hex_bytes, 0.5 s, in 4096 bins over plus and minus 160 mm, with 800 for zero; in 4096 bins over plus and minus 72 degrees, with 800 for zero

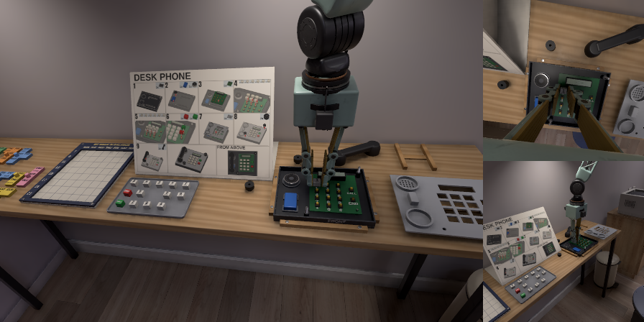R 140 469 526, 0 100 0, 98 0 -18, 22. Camera 520, -6 61 79, 99 11 0

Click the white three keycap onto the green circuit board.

7FC7E272C800800800DA2
